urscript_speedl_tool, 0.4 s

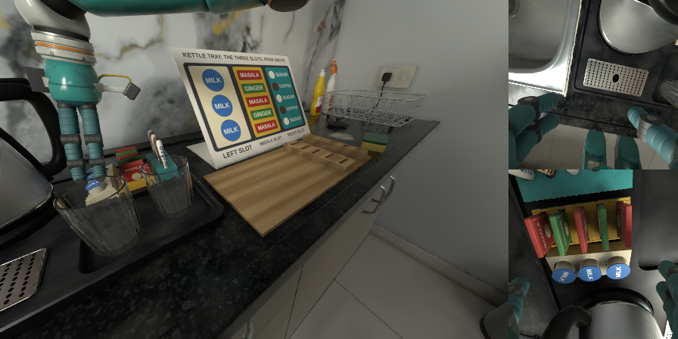R -293 132 282, -15 98 -10, 57 0 -82, 126, tips 0 -75 146, 12 73 147, -12 73 147. L -349 -5 20, 0 100 1, 66 -1 75, 70, tips 0 44 146, 12 -42 147, -12 -42 147. Base. Head -38 30. Camera 214, 0 50 87, 100 0 0

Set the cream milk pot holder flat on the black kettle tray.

speedl(in_tool([0.084, 0.105, -0.196, 0.09, 0.16, 0.60]), a=5) # right
rq_move(0) # right
set_thumb([0.000, 0.003, 0.000]) # right
set_index([0.000, 0.003, 0.000]) # right
set_middle([0.000, 0.000, 0.000]) # right
speedl(in_tool([0.000, 0.000, 0.000, 0.00, 0.00, 0.00]), a=5) # left
rq_move(113) # left
set_thumb([0.000, 0.000, 0.000]) # left
set_index([0.000, 0.000, 0.000]) # left
set_middle([0.000, 0.000, 0.000]) # left
set_base([0.000, 0.000, 0.000])
set_head([0.00, 0.00])
